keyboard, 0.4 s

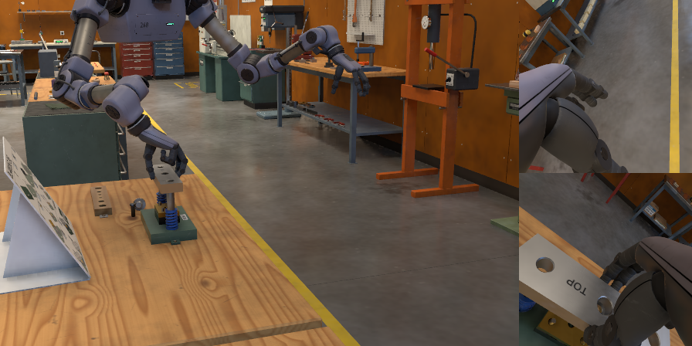R -261 415 1641, 1 100 -2, 95 0 31, 50, tips 15 15 124, 23 79 125, 5 79 125, -12 43 56, -28 40 51. L 313 279 2260, 0 100 0, -80 0 59, 96, tips 15 12 123, 26 -105 124, 5 -106 125, -16 -106 122, -40 -102 103. Base. Camera 571, 0 25 97, 100 1 0

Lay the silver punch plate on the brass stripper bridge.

R> f12 s1 x15
